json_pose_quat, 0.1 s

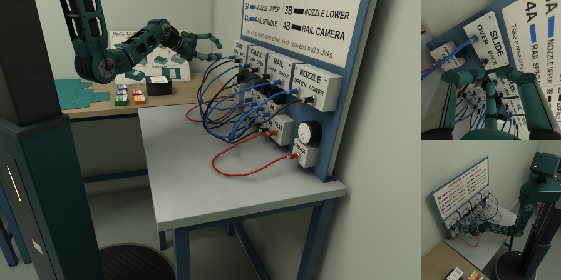R 554 -92 256, 75 -64 -19, -42 -67 60, 25, tips 0 -23 152, 17 10 151, -17 10 151. Base. Camera -360 -697 444, 73 50 -46, 57 -82 2
{"arm": {"position": [0.554, -0.092, 0.256], "rotation": [0.403, 0.770, -0.017, 0.494], "gripper": 0.025, "thumb": [0.000, -0.023, 0.152], "index": [0.017, 0.010, 0.151], "middle": [-0.017, 0.010, 0.151]}, "base": [0.000, 0.000, 0.000]}

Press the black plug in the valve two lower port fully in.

{"arm": {"position": [0.573, -0.107, 0.243], "rotation": [0.395, 0.763, -0.025, 0.510], "gripper": 0.029, "thumb": [0.000, -0.024, 0.152], "index": [0.020, 0.011, 0.152], "middle": [-0.020, 0.011, 0.152]}}
